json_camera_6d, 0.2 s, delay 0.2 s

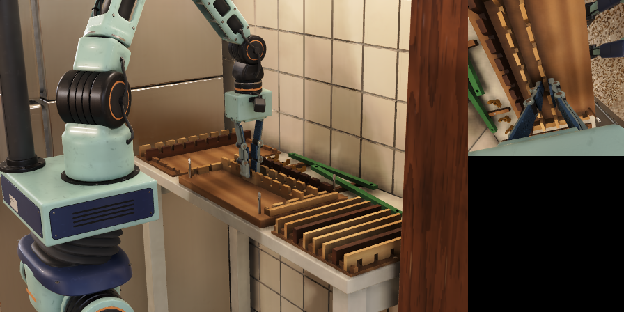R 38 26 1761, 3 96 29, -85 18 -50, 16. Base. Camera 590, -3 -96 -29
{"arm": {"position": [0.038, 0.026, 1.761], "rotation": [0.531, 0.229, -0.816, -0.847, 0.177, -0.501], "gripper": 0.016}, "base": [0.000, 0.000, 0.000]}

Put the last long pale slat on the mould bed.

{"arm": {"position": [0.018, -0.019, 1.783], "rotation": [0.660, 0.200, -0.725, -0.751, 0.214, -0.625], "gripper": 0.016}, "base": [0.000, 0.000, 0.000]}
